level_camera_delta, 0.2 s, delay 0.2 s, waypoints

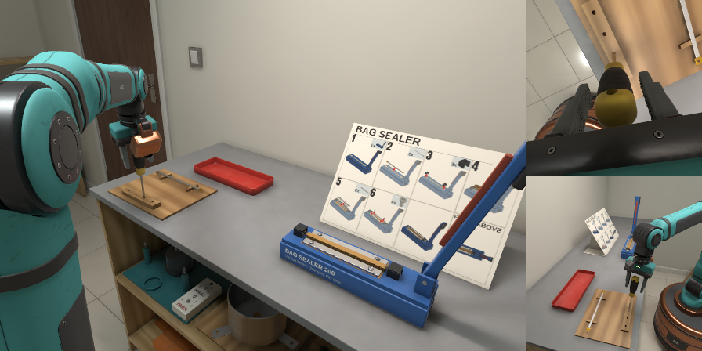R -347 361 857, -7 98 17, 76 -6 64, 58. Base. Camera 518, 1 42 91, 100 -2 0

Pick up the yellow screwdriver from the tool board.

R499500504497501500500 B501501500
